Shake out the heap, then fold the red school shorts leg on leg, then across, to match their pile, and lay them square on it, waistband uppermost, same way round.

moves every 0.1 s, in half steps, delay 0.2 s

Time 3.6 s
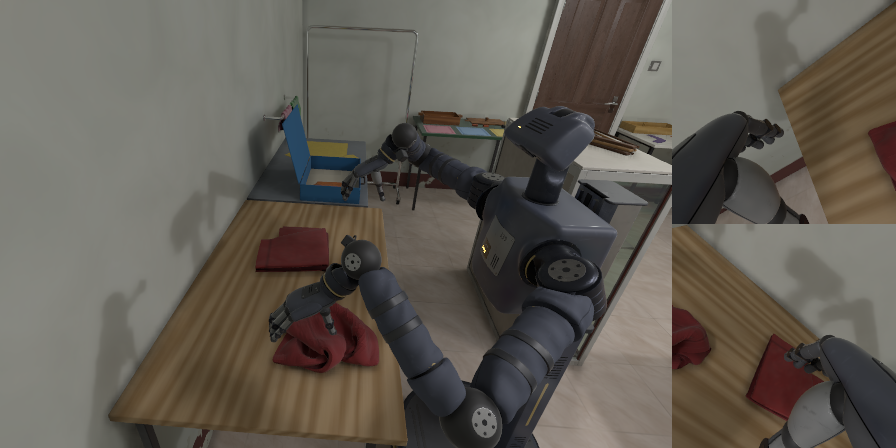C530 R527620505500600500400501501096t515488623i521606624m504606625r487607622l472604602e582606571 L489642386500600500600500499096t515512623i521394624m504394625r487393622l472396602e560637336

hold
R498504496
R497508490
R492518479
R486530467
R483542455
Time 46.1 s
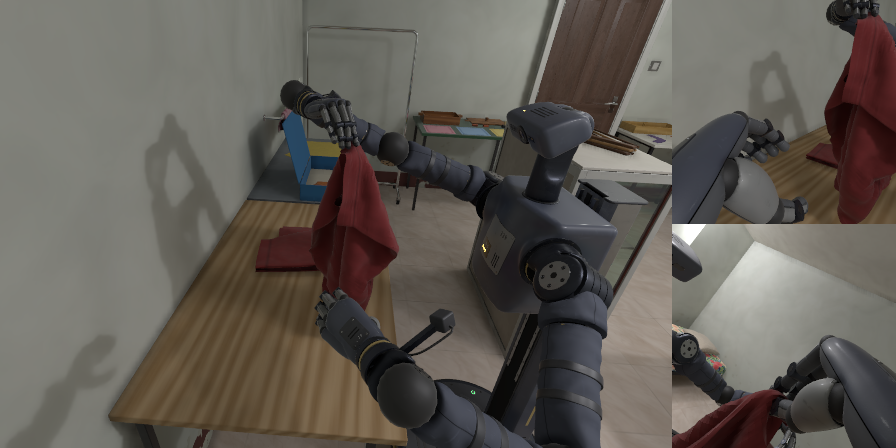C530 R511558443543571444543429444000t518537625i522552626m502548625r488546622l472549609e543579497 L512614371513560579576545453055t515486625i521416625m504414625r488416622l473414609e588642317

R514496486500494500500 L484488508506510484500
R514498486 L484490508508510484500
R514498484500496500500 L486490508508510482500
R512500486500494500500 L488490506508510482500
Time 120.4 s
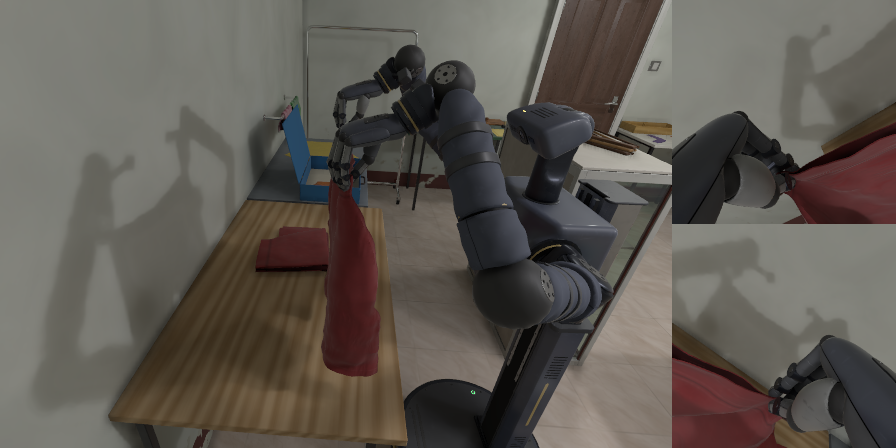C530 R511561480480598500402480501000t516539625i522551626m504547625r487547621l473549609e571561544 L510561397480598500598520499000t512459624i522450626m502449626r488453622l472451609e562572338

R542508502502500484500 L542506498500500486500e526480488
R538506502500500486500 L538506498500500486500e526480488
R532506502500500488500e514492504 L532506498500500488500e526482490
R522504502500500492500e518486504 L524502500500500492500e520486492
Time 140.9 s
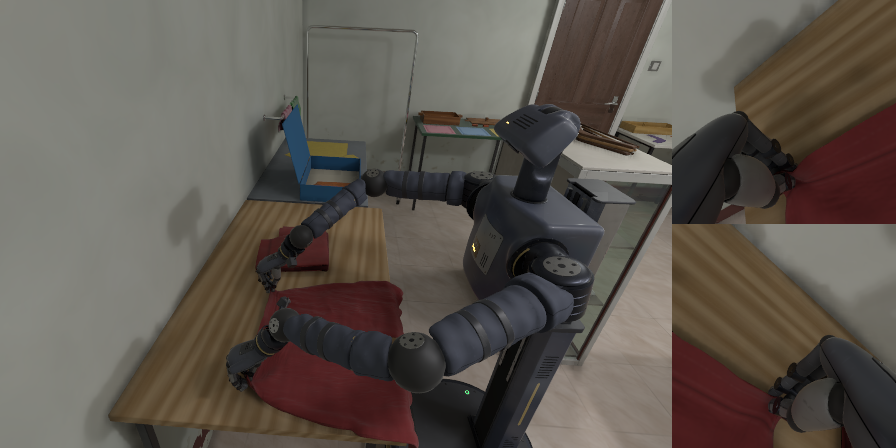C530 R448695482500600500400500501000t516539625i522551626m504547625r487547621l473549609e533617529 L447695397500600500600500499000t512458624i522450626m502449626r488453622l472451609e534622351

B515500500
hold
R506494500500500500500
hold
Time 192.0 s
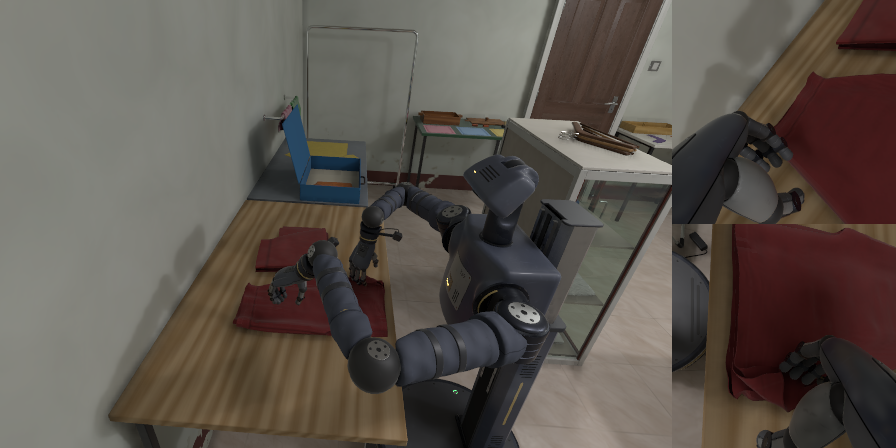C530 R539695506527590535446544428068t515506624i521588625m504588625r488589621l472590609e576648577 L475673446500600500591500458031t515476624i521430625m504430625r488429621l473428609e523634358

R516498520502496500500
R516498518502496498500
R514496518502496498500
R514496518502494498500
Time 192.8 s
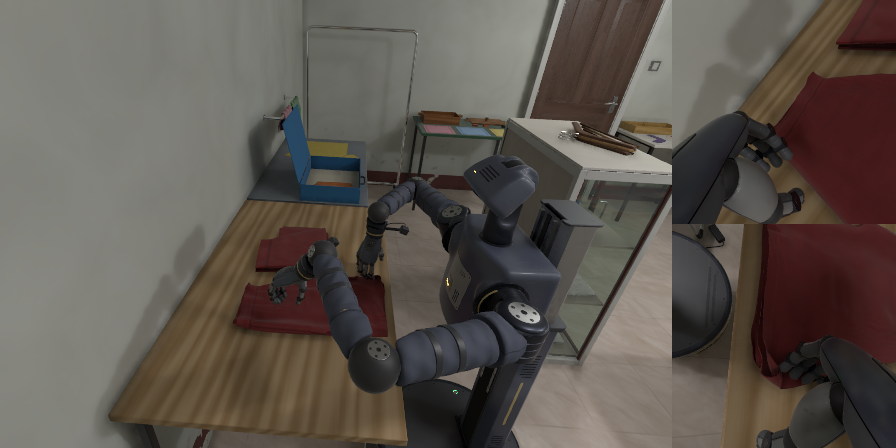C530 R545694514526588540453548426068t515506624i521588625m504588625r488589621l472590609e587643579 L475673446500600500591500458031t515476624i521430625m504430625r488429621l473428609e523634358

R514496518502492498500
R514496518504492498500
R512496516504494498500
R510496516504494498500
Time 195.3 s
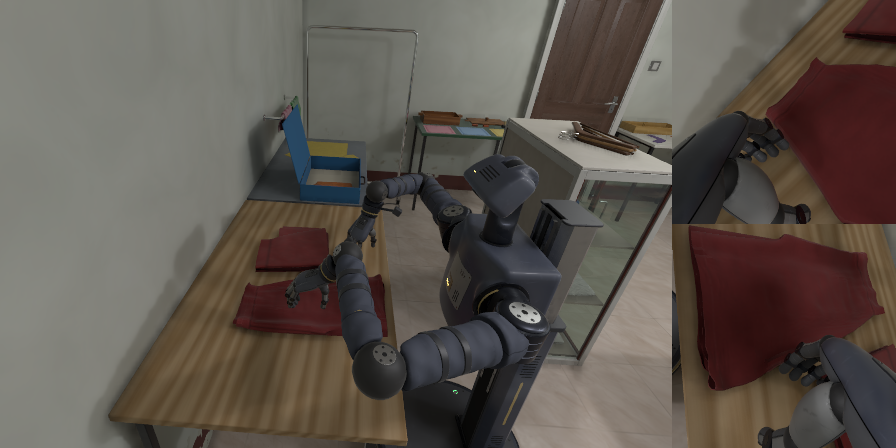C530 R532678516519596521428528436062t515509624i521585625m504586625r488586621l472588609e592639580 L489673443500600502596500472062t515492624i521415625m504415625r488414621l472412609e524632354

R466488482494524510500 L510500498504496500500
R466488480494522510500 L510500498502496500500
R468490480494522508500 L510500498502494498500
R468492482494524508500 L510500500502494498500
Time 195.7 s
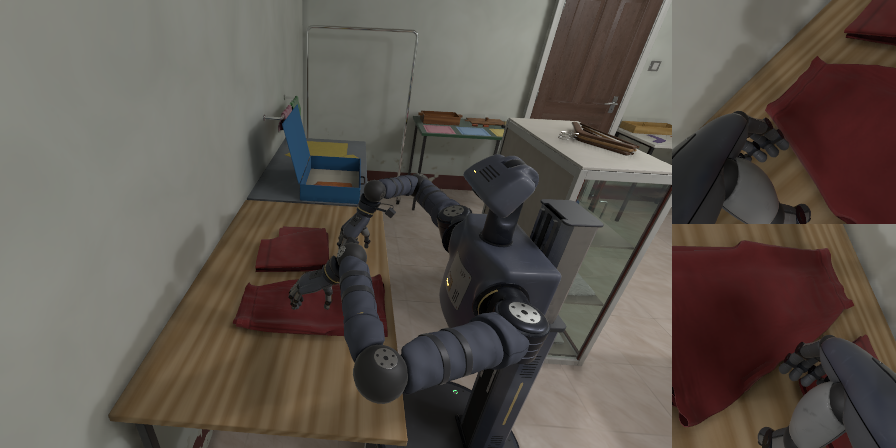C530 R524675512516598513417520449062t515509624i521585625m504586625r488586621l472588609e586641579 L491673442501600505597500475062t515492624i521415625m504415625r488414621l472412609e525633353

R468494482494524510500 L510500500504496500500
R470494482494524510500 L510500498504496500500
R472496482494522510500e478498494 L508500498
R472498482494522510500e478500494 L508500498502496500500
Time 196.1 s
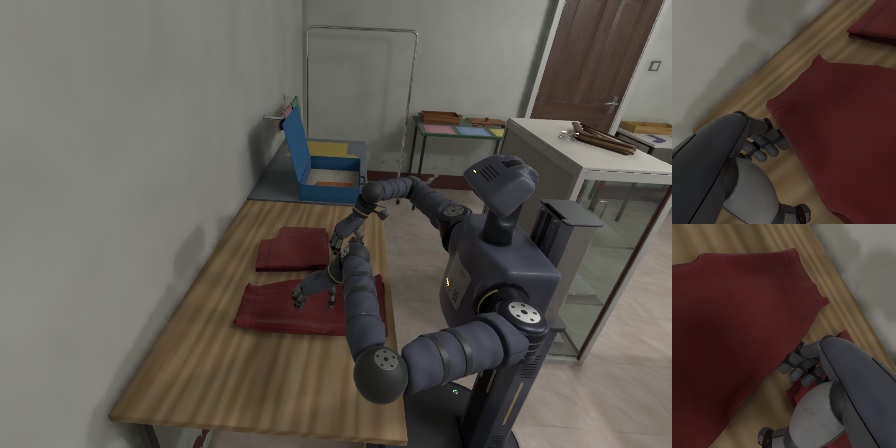C530 R517674508511599506408512464062t515509624i521585625m504586625r488586621l472588609e579643578 L494674442501600507598500479062t515492624i521415625m504415625r488414621l472412609e525633352

R472498484492524508500 L508500500502496500500
R474500486492524506500 L508500500
R476502488492524506500 L508502500500498500500
R478504488490522506500 L510504500
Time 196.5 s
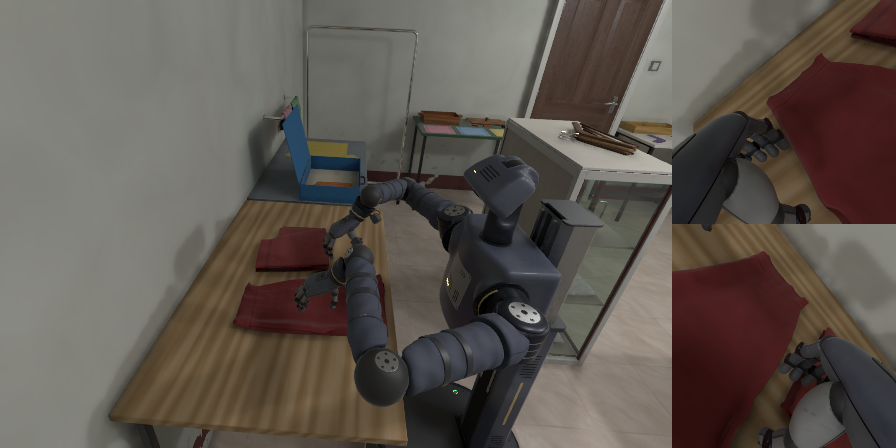C530 R511673504506600499402506480062t515508624i521585625m504586625r488586621l472588609e574644576 L495674442501600508598500481062t515492624i521415625m504415625r488414621l472412609e525633352

R480504488492520506500 L508504500500498498500
R482504490494518504500 L506504500
R488504492494512504500 L504504500500498500500
R494502496496508502500
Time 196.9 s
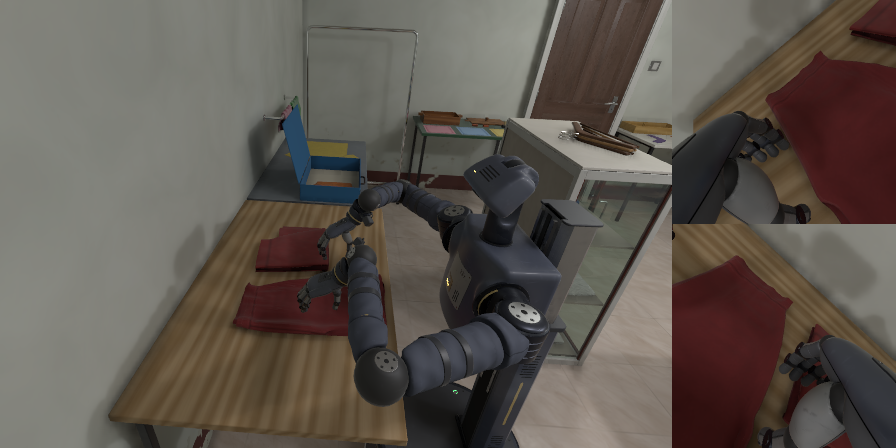C530 R506674502501600493400501495062t515508624i521585625m504586625r488586621l472588609e570646574 L497674442502600508599500483062t515492624i521415625m504415625r488414621l472412609e525634352

R498500498 L502500500
hold
hold
hold
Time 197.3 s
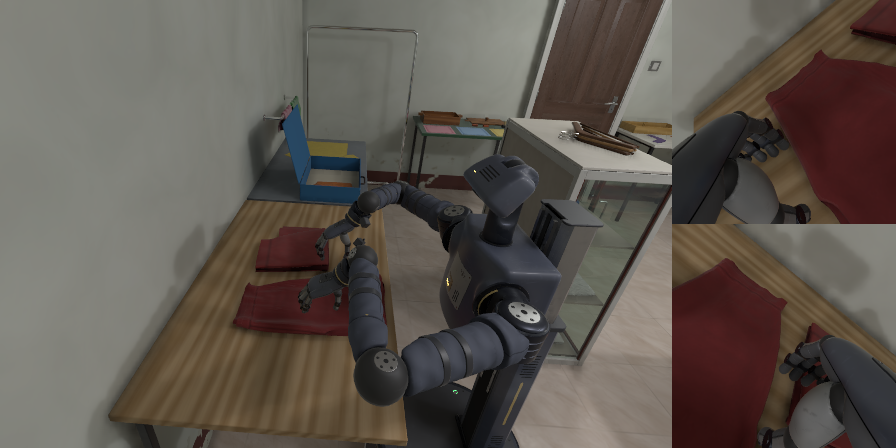C530 R505675501500600491400500499062t515508624i521585625m504586625r488586621l472588609e569646574 L497675442501600508599500483062t515492624i521415625m504415625r488414621l472412609e525634352

R500504500 L502504504
R498510498 L502510508
R494520496 L504520516500498500500
R492528492 L506528524e490506522
R492536492 L506536526500496500500
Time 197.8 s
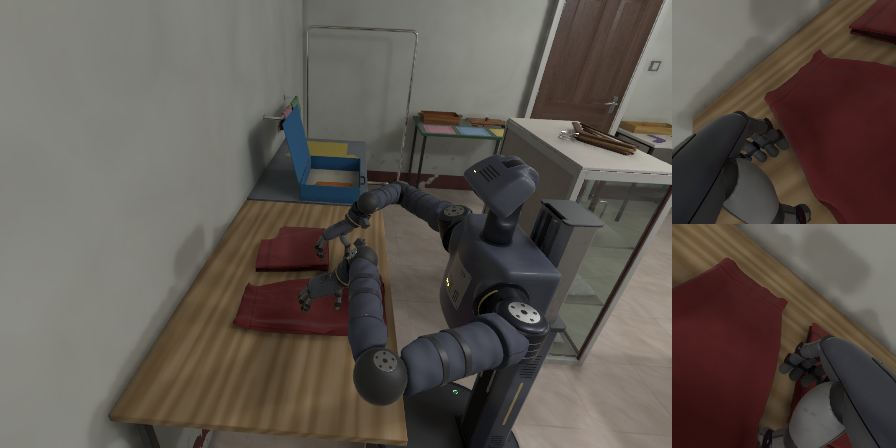C530 R505676501500600491400500499062t515508624i521585625m504586625r488586621l472588609e569647574 L497676443501600508599500484062t515492624i521415625m504415625r488414621l472412609e524635354

R492542492500498500500 L506540526
R492544492 L506544522500496500500
R492546494 L504546518502496500500
R496546496 L504548512502496500500
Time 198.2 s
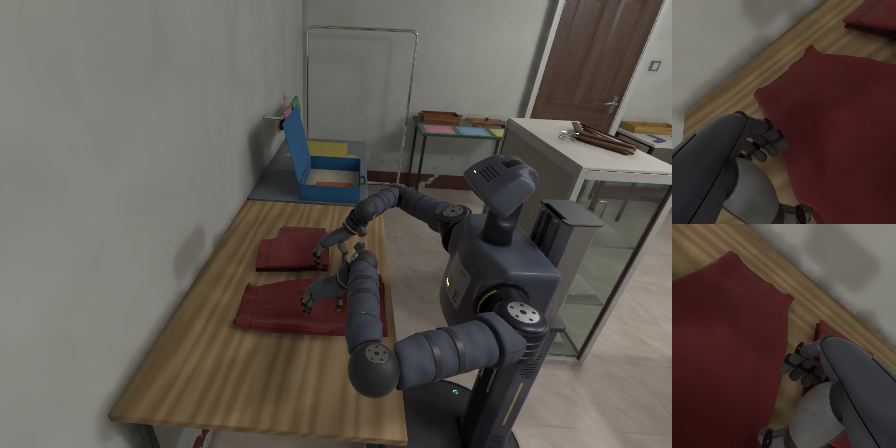C530 R503684499501600491400500498062t515508624i521585625m504586625r488586621l472588609e568650573 L499684448501600508599500486062t515492624i521415625m504415625r488414621l472412609e522639360

R498546496 L504548508
R498544498500500502500 L502542504
R498538498 L502538502e500514506
R500528500 L502528500e500506502
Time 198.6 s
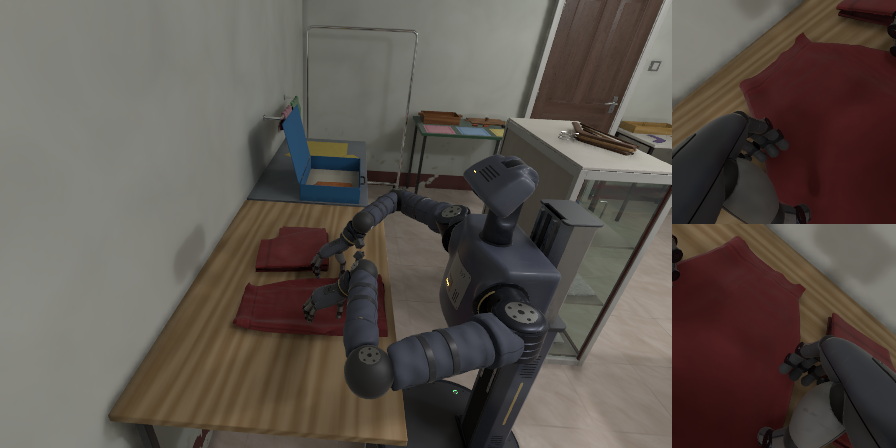C530 R502694498500600491400500498062t515508624i521585625m504586625r488586621l472588609e569654572 L500695451501600509599500488062t515492624i521415625m504415625r488414621l472412609e522645362

R500516500 L500516500e500506504
Le500504502
Re500492502 L500502500
hold
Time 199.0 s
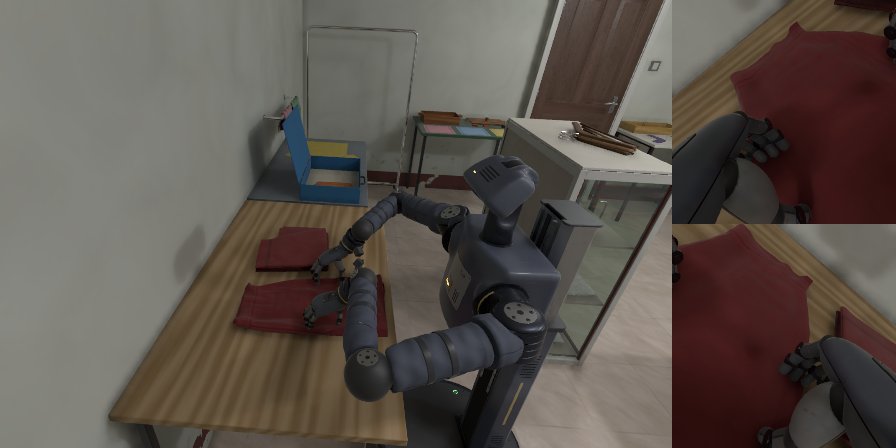C530 R502700498500600491400500498062t515508624i521585625m504586625r488586621l472588609e569656572 L500700451501600509599500488062t515492624i521415625m504415625r488414621l472412609e522646362

hold
hold
R500500500
R500502500 L500502500
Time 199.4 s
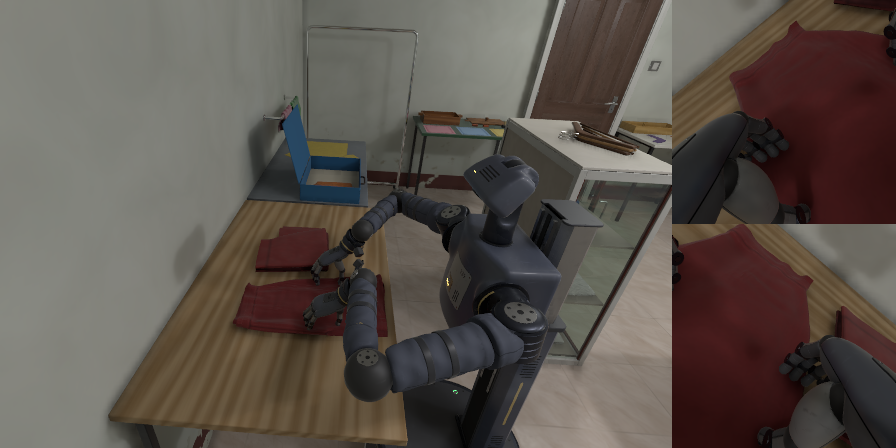C530 R502700498500600491400500498062t515508624i521585625m504586625r488586621l472588609e569655572 L500700451501600509599500488062t515492624i521415625m504415625r488414621l472412609e522646362

R500504500 L500504500
R500506498 L500508500
R500508498 L500508500
R500508500 L500508500
R502506500 L502510500
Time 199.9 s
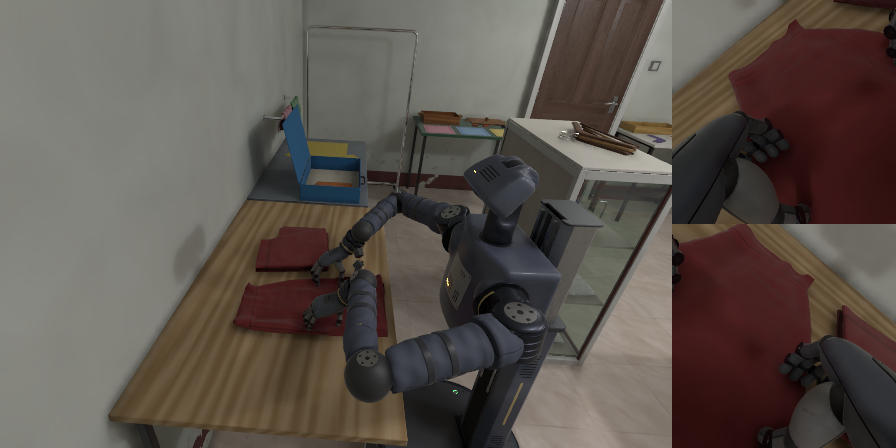C530 R502701498500600491400500498062t515508624i521585625m504586625r488586621l472588609e569655572 L500701451501600509599500488062t515492624i521415625m504415625r488414621l472412609e522647362

R502506500 Lt500499500
R500506500 L500508500m499499501
R500506500
Rm499500500
R500508500 Lm500499501r499500501
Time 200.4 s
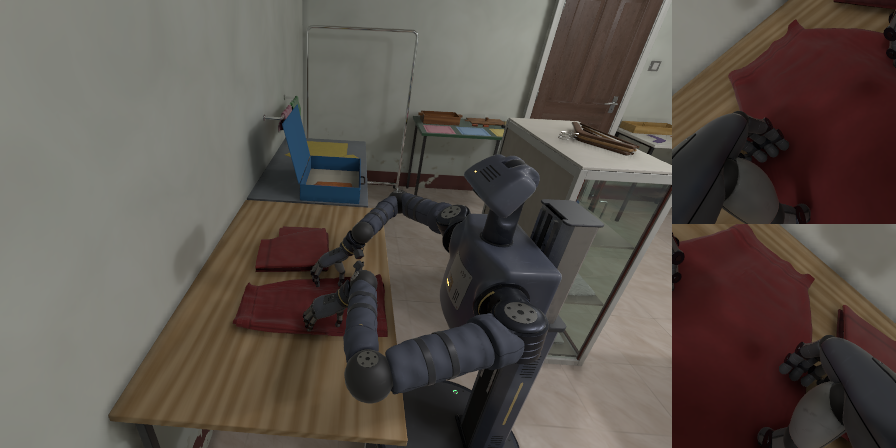C530 R502701498499600491400499498063t515508624i521585625m504586625r488586621l472588609e569655572 L500701451500600509599501488062t515492624i521415625m504415625r488414621l472412609e522647363

L500508500
hold
Rt500499501m500500501 Lt500499501
hold
Rt500505500i500495500m500495500r500495500l500494500 Lt500494500i500506500m500505500r500505500l500504500
Rt500503500m500495500 L500508500t500496500
R500506500i500495500r500495500l500494500
Rt500504500i500495500m500495500r500495500l500494500 Lt500496500i500505500m500505500r500505499l500503500
R500508500i500495500m500495500r500495500l500494500 Li500505500m500505500r500505500l500504500
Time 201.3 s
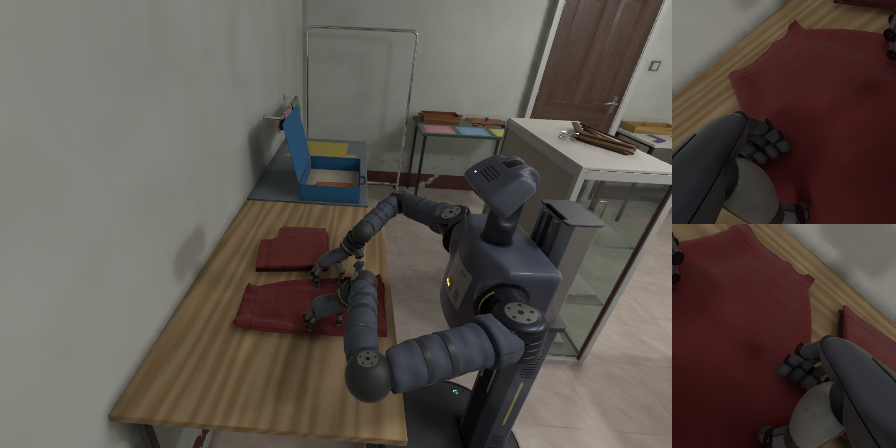C530 R502701498499600491400499498058t515509625i521582625m504583625r488582621l472583609e569656572 L500701451500600509599501488056t515490625i521420625m504418625r487417622l473416610e522647363

Ri500495500r500495500l500494500 Li500505500r500505500
Rt500505500i500495500m500495501r500495500l500494500 Lt500496499i500505500m500504500r500505500l500503500
R500506500i500495500r500495500l500494500 Lt500495500i500505500m500504500r500505500l500503500
Ri500495500m500495500r500495500l500495500 Lt500495500m500504500r500505500l500503500
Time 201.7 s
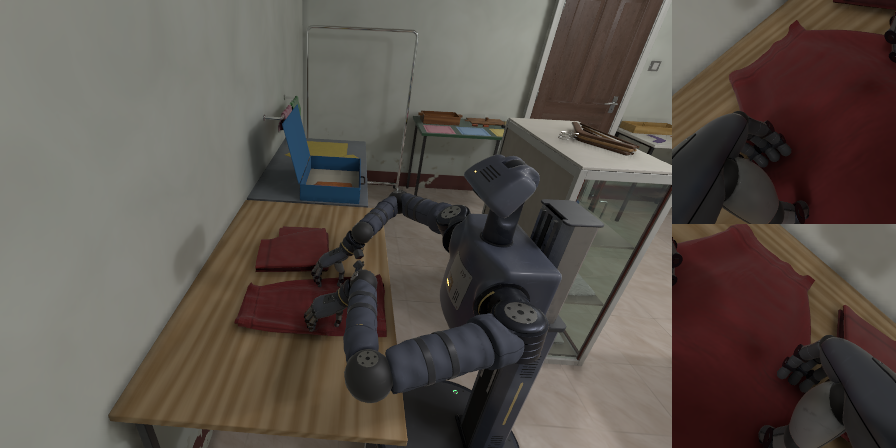C530 R502701498499600491400499498053t515511625i521577626m504579625r488576621l472576609e569656572 L500701451500600509599501488051t515489625i521424625m504422625r487422622l473420610e522647363

Rt500505500i500495500m500495500r500495500l500495500 Lt500494500i500505500m500504500r500505500l500503500
R502508500t500506500i500494500m500495500r500496500l500495500 Li500505500m500504501r500506500l500503500
Ri500494500m500495500r500495500l500495500 L500510498t500494500i500505500m500504501r500506500l500504500
Rt501507500i500494500m500495500r500496500l500495500 Lt500494500i500505500m500504501r500506500
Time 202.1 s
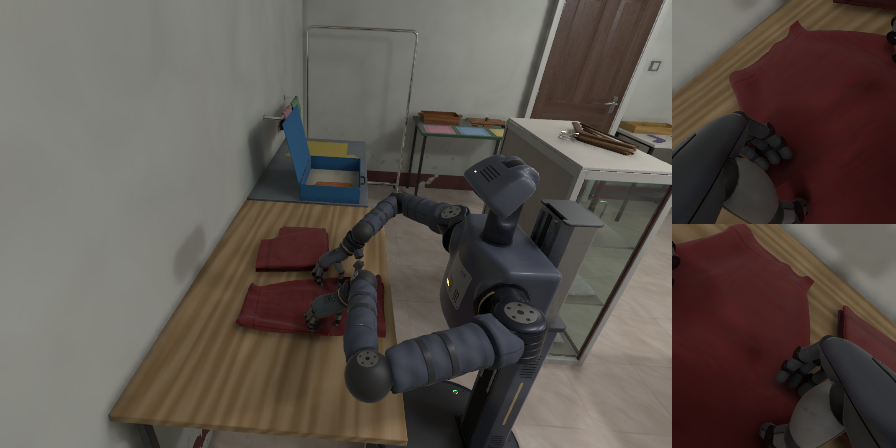C530 R502701498499600491400499498044t514514625i521571626m504574625r488569621l472568609e569656572 L500701451501600509599501488042t515485624i521430625m504427625r487428622l472424610e522647363

R500508502t501507500i500494500m500495500r500496500l500495500 L500508500t500494500i500505500m500505500r500506500l500504500
Rt501507499i500493499m500495500r500495500l500495500 Lt500494500i500506500m500505500r500506500l500504500
Rt500508499i500493499m500495500l500495500 L500510500t500494500i500506500m500505500r500506500l500504500
Ri500494499m500495500r500496500l500495500 Lt500493500i500506500m500504501r500506500l500505500
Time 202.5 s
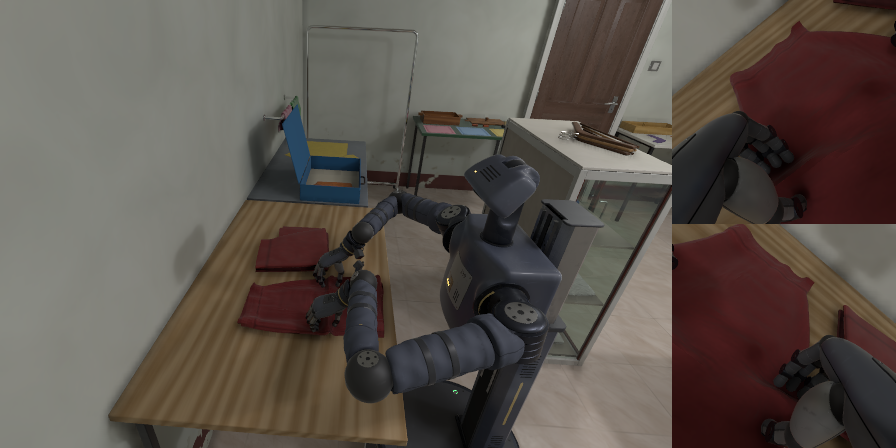C530 R502701498499600491400499498033t515519625i521564626m504568625r488564621l472562609e569656572 L500701451501600509599501488033t515481625i521435626m504432625r487434622l472429610e522647363

Rt500506500i500495500m500496500r500495500l500495500 Lt500493500i500507500m500504501r500506500l500505500
Rt500506500i500496500m500496500l501495500 L500508498t500492499i500507499m500504500r500506499l500506500
Rt500506500i500495500m500496500r500495500l501495500 Lt500492499i500508499m500505500r500507499l500506500
Rt500507500i500495500m500496501r500495500l500495500 Lt500492499i500507499m500505500r500506499l500506500
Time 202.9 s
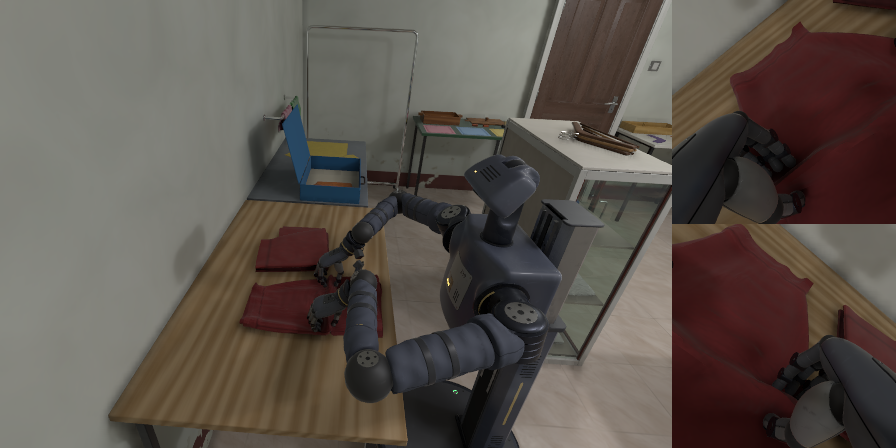C530 R502701498499600491400499498023t515523625i521559626m504564625r488559622l472556609e569656572 L500701451501600509599500488022t515477625i521442626m504437625r487441622l472435610e522647363

Rt500508500i499495500m500496501r500495500l500495500 Li500506500r500505500l500506500
Rt500504499i499494499m500495500r500495500 Lt500494500i500506500m500504501r500505500l500506500
Ri500493499m500495500r500495500 L500510500t500493500i500507499m500504501r500505500l500506500
Ri500493499m500495500r500495500 Lt500493500m500505500r500506499l500506500
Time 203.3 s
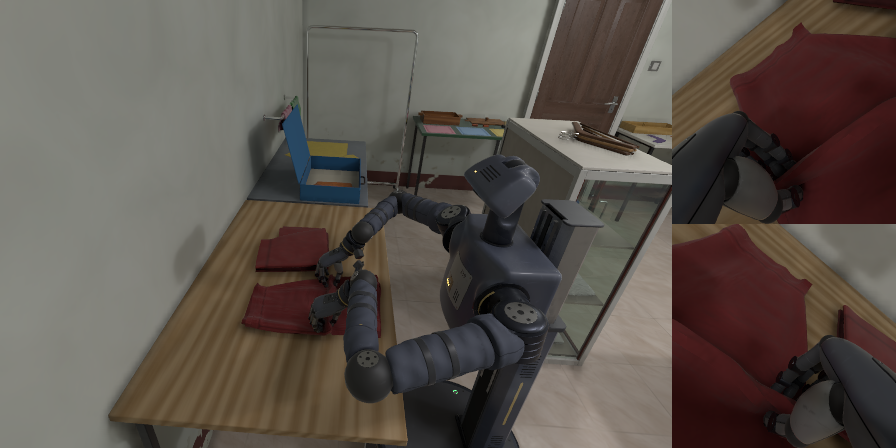C530 R502701498499600491400499498017t516526625i521555626m504560626r488554622l472550609e569656572 L500701451501600509599500488013t515473625i522447626m504442625r487446622l472441610e522647363

Ri500494499m500495500r500495500 Lt500497500m500505500r500505499l501506500
Rm500495500 Lt500498499i499504499m500505500l501505499
Ri500496499m500495500 L500510498m500506500
Rm500495500 Lt501486497i499505499m500502499
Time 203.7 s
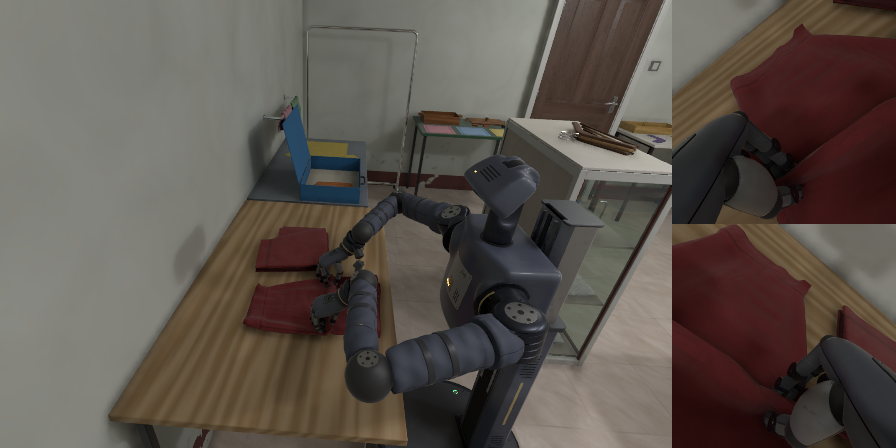C530 R502701498499600491400499498013t516525625i521550626m504555625r487549622l472549609e569656572 L500701451501600509599501488009t515472626i522450626m504447626r487451622l472448610e522647363

R502508500t500513498i499495498m500498499 Lt502470490i498512495m501505496
Rt502529492i498487495m500494497 Lt505456481i497519490m501509494
Rt504542483i497480490m501491494 Lt505455478i497522489m501511494
Rt504544479i497478488m501489494
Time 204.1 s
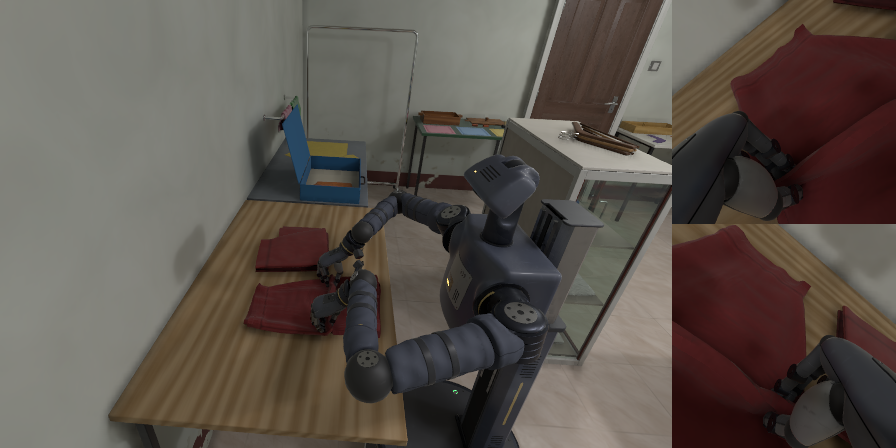C530 R502701498499600491400499498008t516527625i521548625m504552625r487547622l472549609e569656572 L500701451501600509599500488005t515469625i520450625m504447625r487452622l473451609e522647363

Rt504543479m501489494 Li497523488m500512494
L498508500t505457478m500513494
hold
Rt504542480m501489495 L498510498t505457478
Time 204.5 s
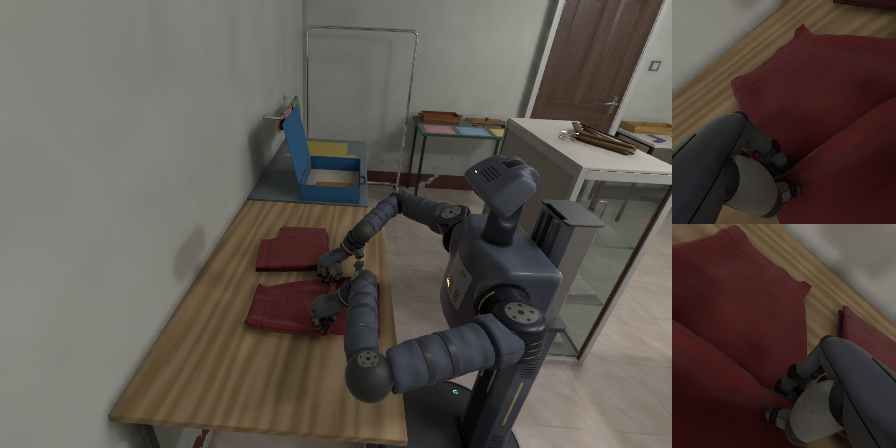C530 R502701498499600491400499498005t516530624i521549625m504550624r487548622l472549609e569656572 L500701451501600509599501488003t515468625i521450626m503448625r487451622l473451609e522647363

R500510502
Li497525487
R500508502t504542479m498489494 Lt505457478m502513493
hold
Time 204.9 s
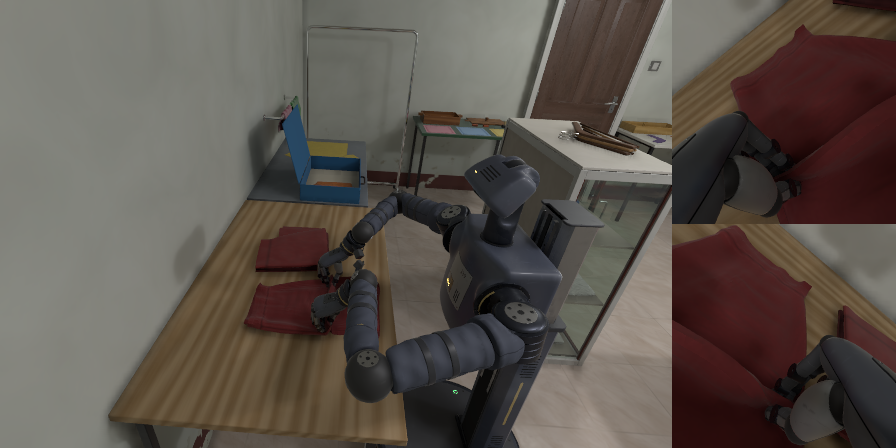C530 R502701498499600491400499498004t517531624i521549625m507550625r487548622l472549609e569656572 L500701451500600509599501488003t515467625i521450626m503448626r487451622l473451609e522647363

hold
hold
hold
hold
hold
R500510502
hold
hold
hold
R500508502
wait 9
R500506500 L500504498
R500500500 L500500498
R500488502 L498490498
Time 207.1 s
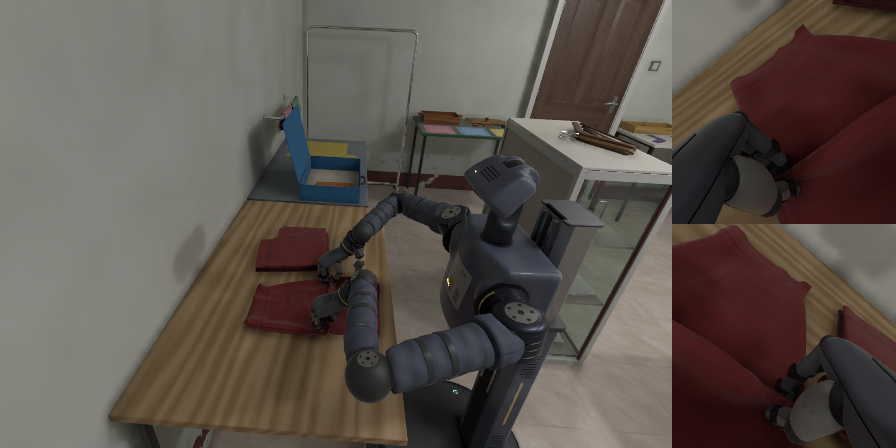C530 R502701498499600491400499498004t517531624i521549625m507550625r487548622l472549609e569656572 L500700451501600509599500488003t515467625i521450626m503448626r487451622l473451609e522647363

R500476502 L498478498
R500466500 L500466498m502512494
R500462500 L502460498
R500460500 L500460500
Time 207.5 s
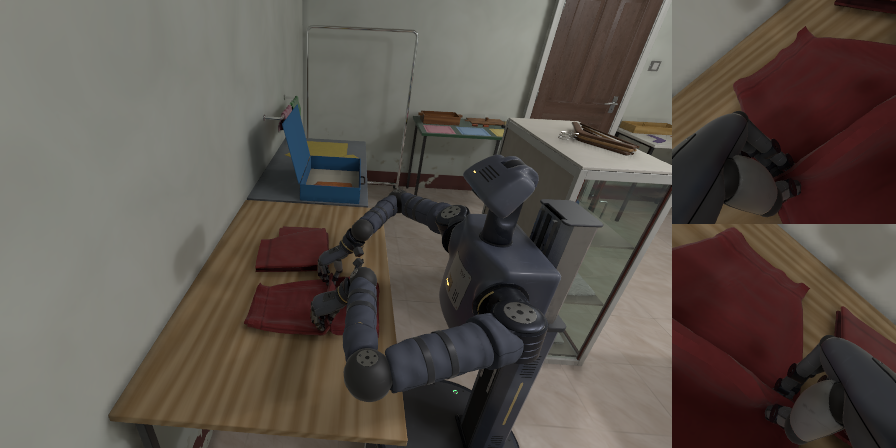C530 R502697498500600491400500498004t517531624i521549625m507550625r487548622l472549609e568654572 L500697451501600509599500488002t515467625i521449626m503449625r487452622l473451609e522645362

R500458500 L500460500t505457478
R500460500 L500460500
R500458500 L500460498e498472502
R500458500e494492500 L500460498e500470502
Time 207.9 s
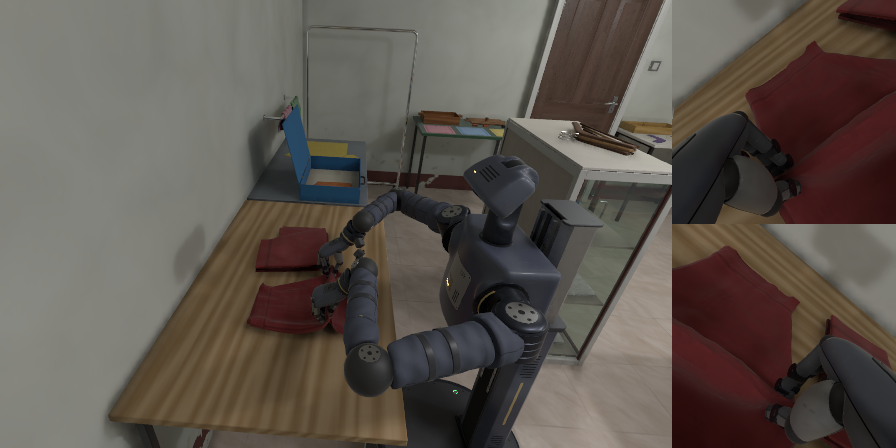C530 R502689498500600491400500498004t517531624i521549625m507550625r487548622l472549609e567652572 L500689451501600509599500488003t515467625i521449626m504449626r487451622l473451609e521640362

R500460500e490484496 L500460500
R500466500 L500464500
R500470500 L500468500
R500478500 L500478498
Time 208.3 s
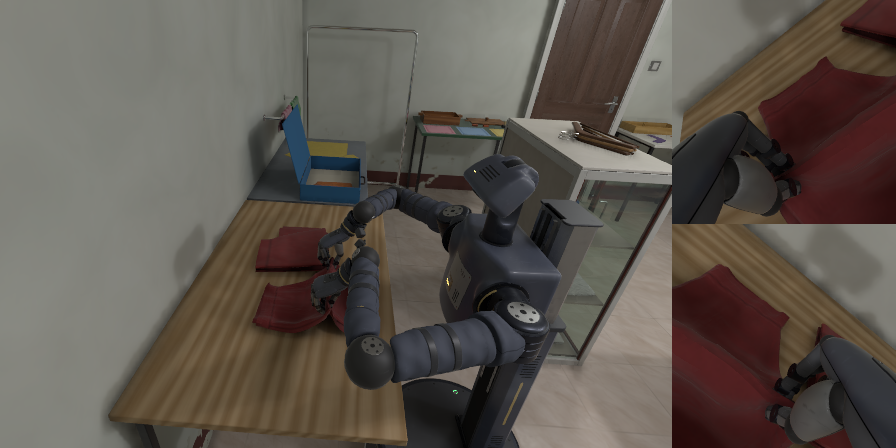C530 R502680498500600491400500498004t517531624i521549625m507550625r487548622l472549609e566649572 L500680451501600509599500488003t515467625i521449626m504449626r487451622l473451609e521635362

R500486500 L500488500
R500492500 L500494500
hold
hold
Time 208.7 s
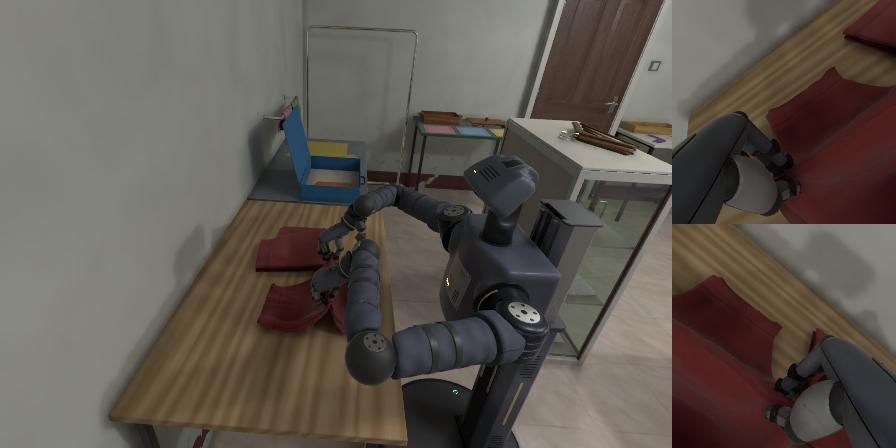C530 R502676498500600491400500498004t517531624i521549625m507550625r487548622l472549609e565648572 L499676451501600509599500488003t515467625i521449626m504449626r487451622l473451609e521633362

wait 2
R502496500 L500496500
R502486500e500486500 L500486500e500484502
R500472500e500470500 L500470500e500468502
R500458500e500458500 L502458500e500458502
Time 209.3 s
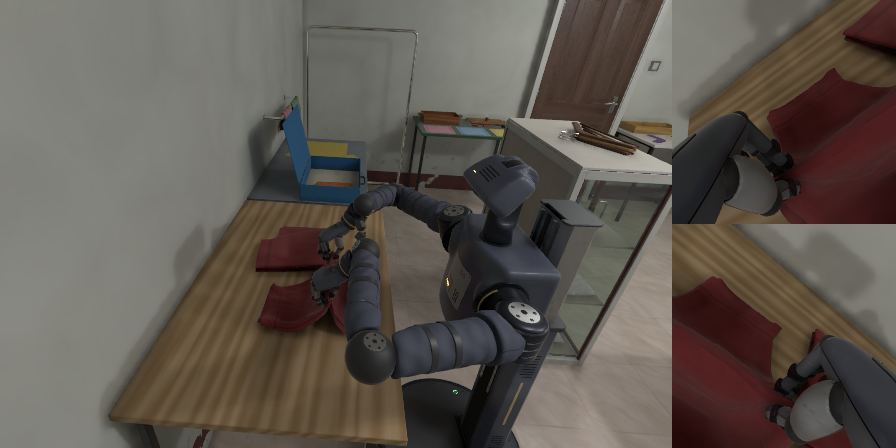C530 R502675498500600491400500498004t517531624i521549625m507550625r487548622l472549609e565647572 L499675451501600509599500488003t515467625i521449626m504449626r487451622l473451609e521632362

R502448500e498454500 L502448498e500454502
R502450500e498460500 L502452498e500458502
R500458500e498462500 L500458500e500460502
R500468500e500466500 L500468500e500466502
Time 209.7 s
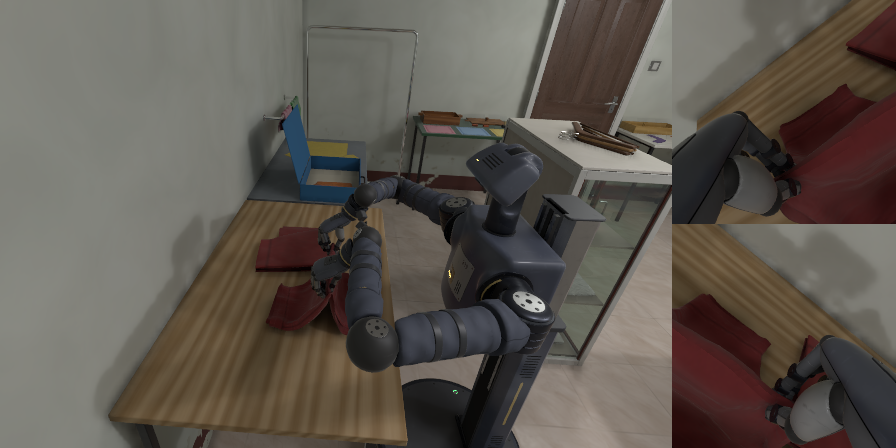C530 R502665498500600491400499498004t517531624i521549625m507550625r487548622l472549609e565637572 L500665451501600509599500488003t515467625i521449626m504449626r487451622l473451609e522623362

R500468500e500468500 L500470500e500468502
R500468500e500468500 L500468498e500468500
R500464500e500466500 L502464498e500466502
R502464500e500464500 L502464500e498462502
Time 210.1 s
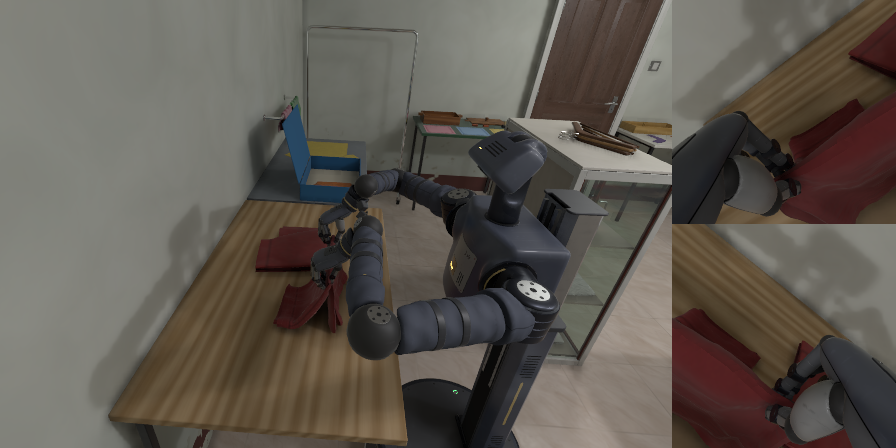C530 R502658498500600491400500498004t517531624i521549625m507550625r487548622l472549609e564630572 L499658451501600509599500488003t515467625i521449626m504449626r487451622l473451609e522615362

R502460500e500460500 L500460500e500460502
R500464500e500462500 L500462500e500464502
R500466500e500464500 L500464500e500466500
R500472500e502468500 L502474500e500470500
